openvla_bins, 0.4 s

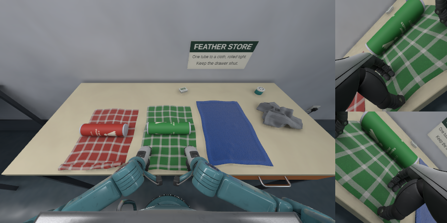R 97 237 534, 0 65 76, 0 -76 65, 49, tips 15 15 124, 21 79 126, 4 79 125. L -94 236 534, 1 66 76, 0 76 -66, 49, tips 15 -14 124, 21 -79 125, 4 -79 125. Base. Head 0 49. Camera 1372, 0 -66 -75

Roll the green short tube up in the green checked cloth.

128 128 128 128 128 128 77 129 141 126 128 119 127 128 124 128 128 128 129 128 128 128 75 129 114 126 128 137 127 128 133 127 128 128 128 128 128
